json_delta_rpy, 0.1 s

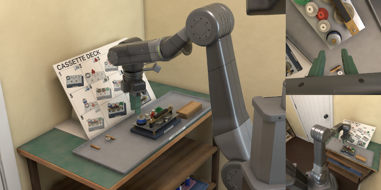R 431 298 902, 0 -1 -100, -95 -31 0, 31. Base. Camera -882 353 1531, 91 -6 -40, -8 -100 -4

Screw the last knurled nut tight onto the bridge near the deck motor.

{"arm": {"position": {"x": -5.9, "y": 13.8, "z": -3.5}, "rotation": {"roll": -0.2, "pitch": -0.1, "yaw": 4.0}}}
